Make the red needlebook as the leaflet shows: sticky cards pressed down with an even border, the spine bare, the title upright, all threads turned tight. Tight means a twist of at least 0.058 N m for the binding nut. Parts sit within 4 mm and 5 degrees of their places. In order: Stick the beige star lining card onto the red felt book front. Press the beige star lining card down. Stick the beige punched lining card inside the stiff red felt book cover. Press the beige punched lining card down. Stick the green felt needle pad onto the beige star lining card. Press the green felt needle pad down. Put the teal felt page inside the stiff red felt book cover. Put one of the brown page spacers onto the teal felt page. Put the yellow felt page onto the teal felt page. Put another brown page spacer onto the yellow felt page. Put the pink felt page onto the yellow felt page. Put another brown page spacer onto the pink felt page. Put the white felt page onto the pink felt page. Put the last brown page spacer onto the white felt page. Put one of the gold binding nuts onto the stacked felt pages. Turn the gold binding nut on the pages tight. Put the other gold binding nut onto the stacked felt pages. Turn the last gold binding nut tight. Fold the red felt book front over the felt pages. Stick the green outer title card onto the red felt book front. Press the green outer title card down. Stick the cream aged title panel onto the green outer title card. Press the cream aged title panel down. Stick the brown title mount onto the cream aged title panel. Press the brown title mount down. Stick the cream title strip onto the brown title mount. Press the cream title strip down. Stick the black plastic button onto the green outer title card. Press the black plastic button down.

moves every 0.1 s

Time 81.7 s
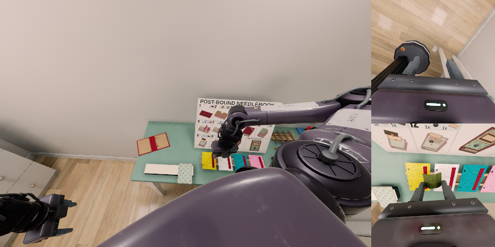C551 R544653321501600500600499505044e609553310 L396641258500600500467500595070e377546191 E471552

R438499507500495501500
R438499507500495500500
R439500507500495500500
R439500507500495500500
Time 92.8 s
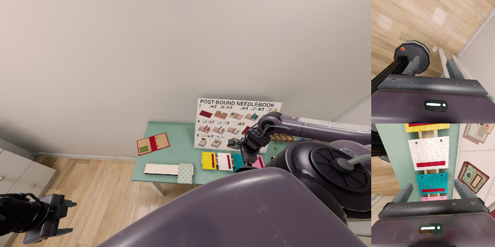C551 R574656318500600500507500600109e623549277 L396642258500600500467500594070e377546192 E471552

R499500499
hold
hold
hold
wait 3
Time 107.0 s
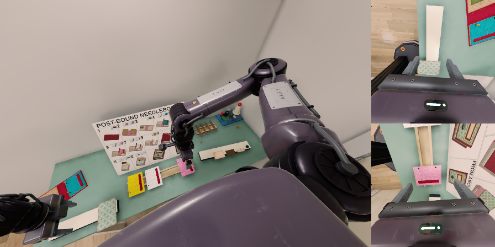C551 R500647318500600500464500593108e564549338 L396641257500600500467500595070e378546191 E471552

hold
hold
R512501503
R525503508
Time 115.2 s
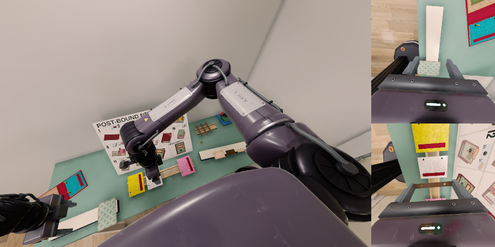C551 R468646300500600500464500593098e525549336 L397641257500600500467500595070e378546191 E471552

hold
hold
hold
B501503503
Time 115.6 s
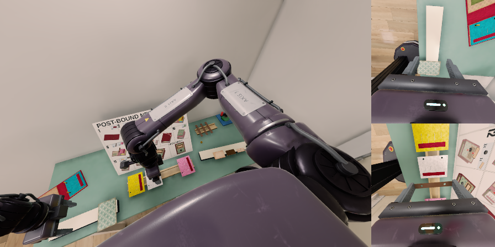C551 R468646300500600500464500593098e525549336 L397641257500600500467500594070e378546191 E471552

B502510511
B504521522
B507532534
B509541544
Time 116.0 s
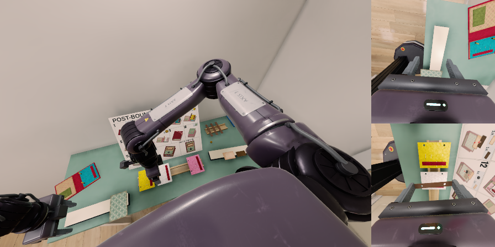C552 R467646300499600500464500593098e523549335 L396641257499600500467500595070e376546190 E471552

B509548550
B509552554
B510552555
B509551555
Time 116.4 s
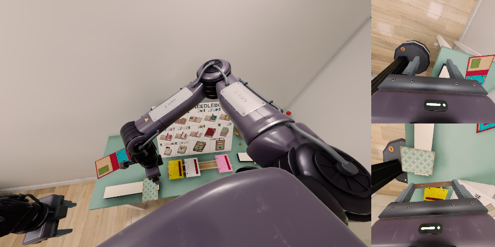C551 R468646300500600500464500593098e531549336 L397642257500600500467500595070e381547194 E471552

B508548551
B508541544
B507533536
B505524526
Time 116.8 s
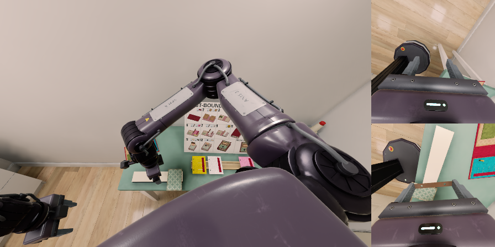C551 R469646301501600500464500593098e530549337 L398642258501600500467500594070e381546193 E471552

B503513514
hold
hold
hold
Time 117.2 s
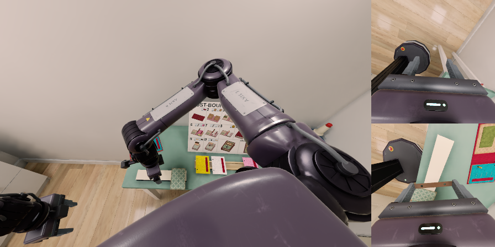C551 R468646301500600500464500593098e526549336 L397641258500600500467500595070e378546191 E471552

hold
hold
hold
hold
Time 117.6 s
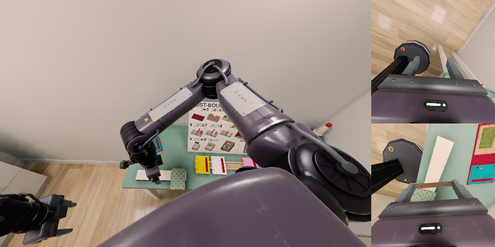C551 R468646300500600500464500593098e526549336 L397642257500600500467500594070e379547191 E471552

hold
hold
hold
R496501509
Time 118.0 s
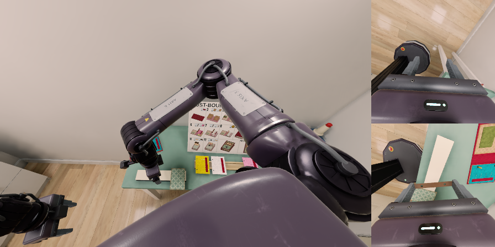C551 R468646301500600500464500593098e525549336 L397641257500600500467500595070e378546191 E471552

R490503520
R485504530
R482505539
R479506544
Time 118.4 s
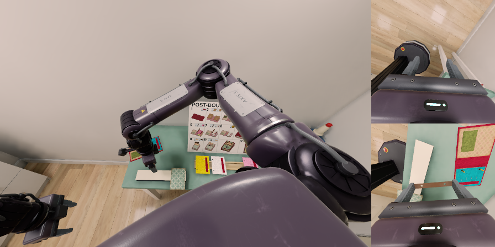C551 R460649316501600500464500593098e525549336 L397641257500600500467500594070e378546191 E471552

R478506546
R477507547
R478508545
R483513536
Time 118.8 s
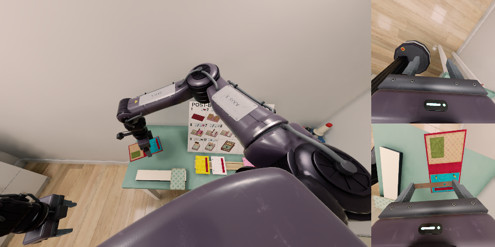C551 R450653336501600500464501593098e518551333 L397641257500600500467500595070e379546191 E471552

R488518526
R494517514
R500513504
R501507499
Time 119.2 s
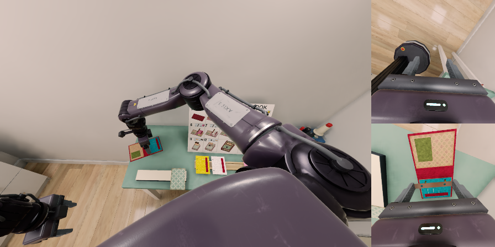C551 R448660342500600500464500593098e513555330 L397641257500600500467500595070e379546191 E471552

R502502499
hold
hold
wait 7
R499496498
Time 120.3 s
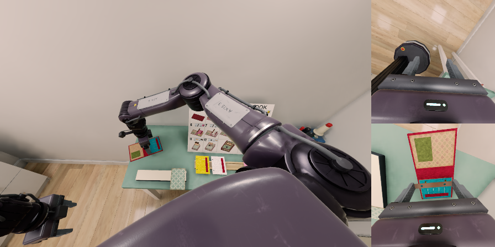C551 R448660342500600500464500593098e513556330 L397641257500600500467500595070e379546191 E471552

R496494497
R495498496
R495503496
R498503498500500501500
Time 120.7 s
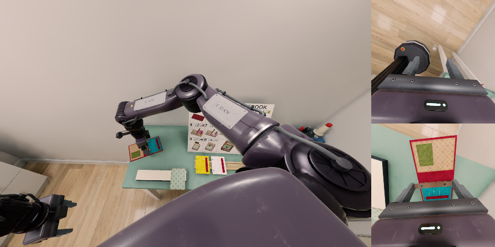C551 R445660340500600500464500593098e510556328 L397641257500600500467500595070e379546191 E471552

hold
hold
hold
R505501504
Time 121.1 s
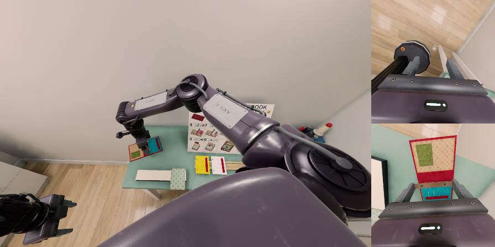C551 R445660341499600500464500593098e511556328 L397641257500600500467500595070e378546191 E471552

R508502508
R509502508
R507501505
R505500502
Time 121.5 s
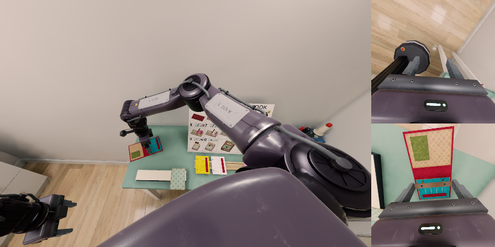C551 R448661344499600500464500593098e513556330 L397641257500600500467500594070e378546191 E471552

hold
R501499500
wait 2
R502500499
hold
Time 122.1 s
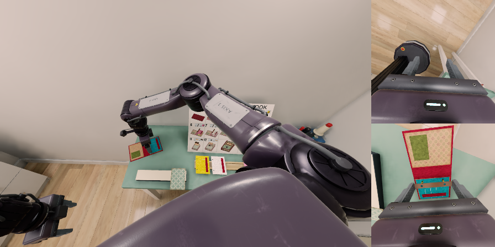C551 R448661344500600500464500593098e513556330 L397641257500600500467500594070e379546191 E471552

R501501499
R501502499
R501503499
R502503500
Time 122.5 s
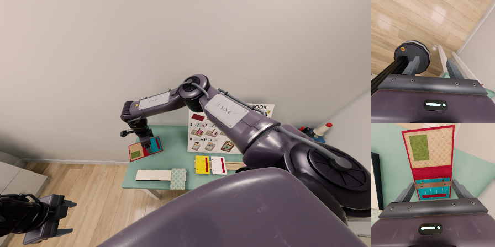C551 R448662344500600500464500593098e512557329 L397641257500600500467500595070e379546191 E471552

R502503500
R502502500
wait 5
R501499499
hold
hold
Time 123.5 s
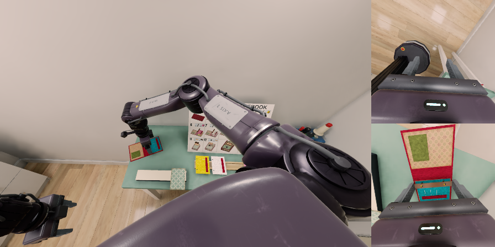C551 R448663344500600500464500593098e512558329 L397641257500600500467500595070e379546191 E471552

hold
R502502500
R502506500
R501506499
R501505499500500500510
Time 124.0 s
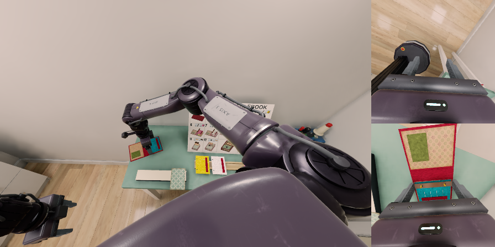C551 R448665344500600500464500593098e512559329 L397641257500600500467500594070e378546191 E471552

R502503499500500500507
hold
hold
hold
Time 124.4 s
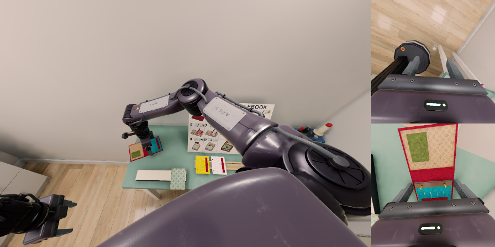C551 R448666344500600500464500593108e512560328 L397641257500600500467500594070e379546191 E471552

hold
R501499500
hold
hold
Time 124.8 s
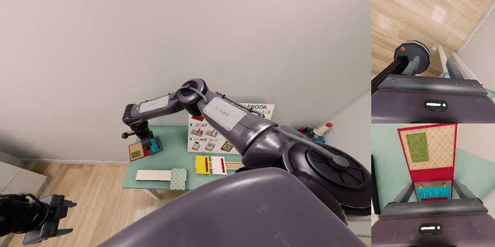C551 R448666344500600500464500593105e511560328 L397641257500600500467500595070e379546191 E471552

hold
R502486499
R504472498500501500500
R517467494500503500500
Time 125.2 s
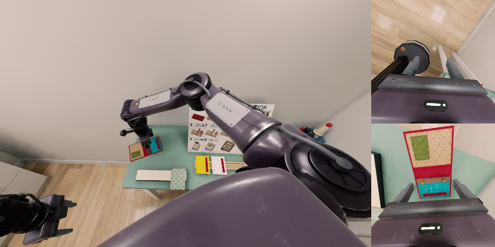C551 R449659344500600500465500594105e514556330 L397642257500600500467500595070e379546191 E471552

R533471487500505500504
R547482482500507500500
R556494479500508500500
R559499477499509499500
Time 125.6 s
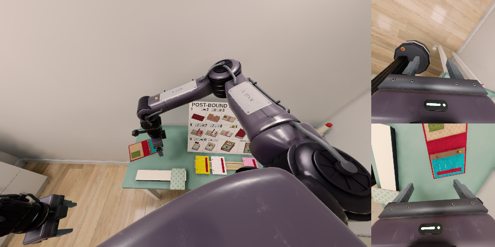C551 R470652335499600501476499597107e534550338 L397641257500600500467500595070e378546191 E471552

R559500476499509499500e548497507
R559500476500509500500e549496503 Le500496504
R559500477500509500500
R559500477499509500500
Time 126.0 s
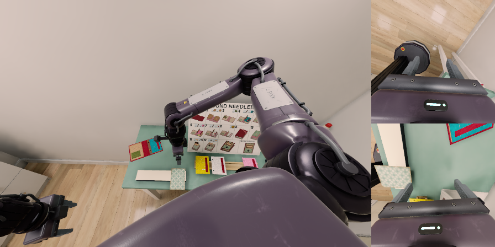C551 R496653325500600501490499600109e557549340 L397642257500600500467500595070e378546191 E471552

R558500477499509500500
R554500478499509499500
R547501481500508499500
R532505487500505500500
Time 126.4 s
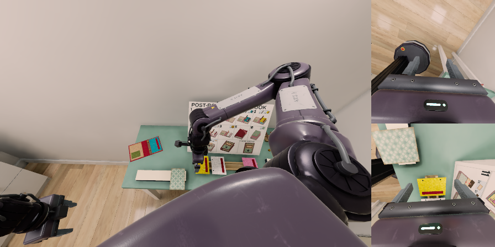C551 R517653316500600500503500600109e579550334 L396642257500600500467500594070e378546191 E471552

R517508493500502500500
R507506498
hold
hold
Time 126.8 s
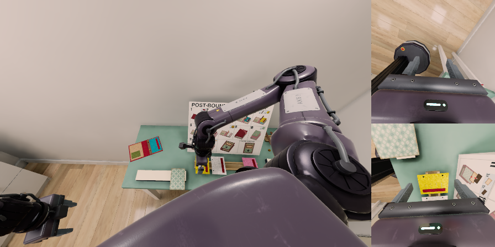C551 R520656315500600500504500600109e584551332 L396642257500600500467500594070e378546191 E471552

hold
hold
hold
R500500499
hold
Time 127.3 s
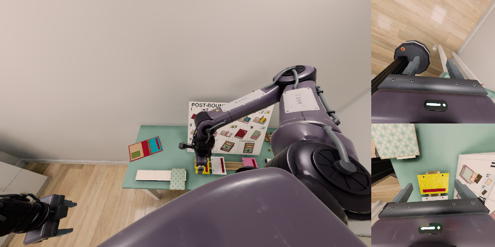C551 R520656315500600500504500600109e583551332 L396642257500600500467500594070e378546191 E471552

hold
hold
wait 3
R501509500500501500500
R501518500
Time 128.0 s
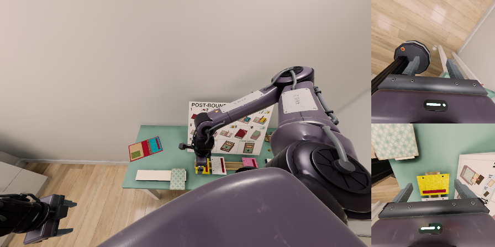C551 R520659315500600500505500600109e583552332 L396642257500600500467500594070e378546191 E471552

R501519499500501500500
R500515499
R501512499
R501509499e493502502
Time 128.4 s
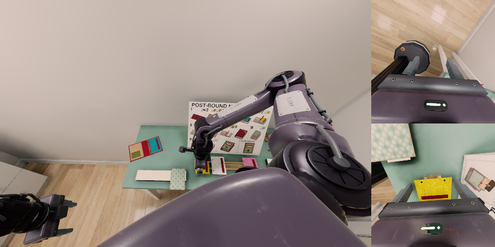C551 R520665315500600500505500600109e581556333 L396642257500600500467500595070e378546191 E471552

hold
hold
hold
R501500500500500500484
hold
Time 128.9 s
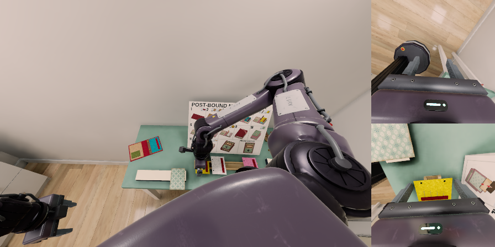C551 R520665315500600500505500600109e580555333 L396641257500600500467500595070e378546191 E471552

R501500499
hold
hold
hold
R501500499500500500493
hold
R501500500500500500504
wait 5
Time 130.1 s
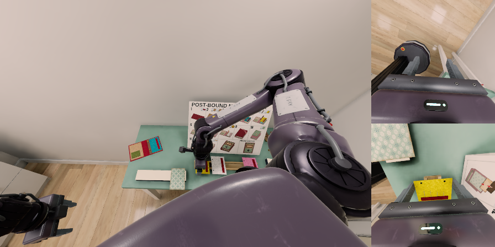C551 R520665315500600500505500600097e580555333 L396641257500600500467500594070e378546191 E471552

R501488499
R498476499
R486471500500498500500
R472473501500495500500
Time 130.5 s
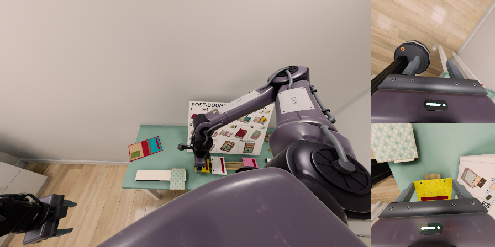C551 R519659315500600500505500600097e579552334 L396641257500600500467500595070e378546191 E471552

R457483503500493500500
R447495505500492500500
R444500506500492500500
R444500508500492500500e443500505
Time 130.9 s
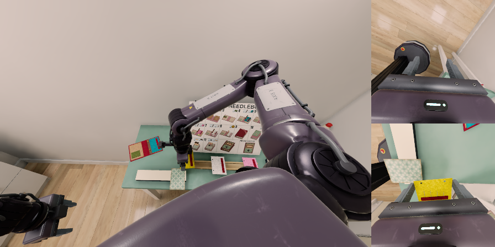C551 R499653317500600500494500600097e558551340 L396641257500600500467500594070e378546191 E471552

R447499513500491500500e449497501
R449499519500491501500
R451499526500491501500
R454500531500491501500
